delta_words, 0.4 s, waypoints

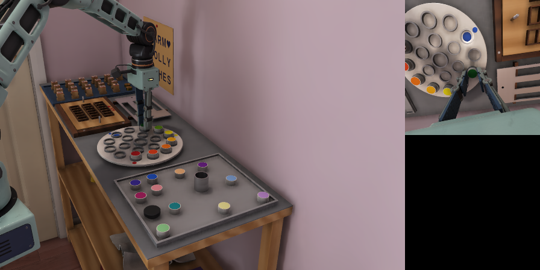R -172 524 1159, 0 100 -1, -60 0 80, 26. Camera 568, 1 44 90, 100 -3 0

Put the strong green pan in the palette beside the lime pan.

R down 1 open 10
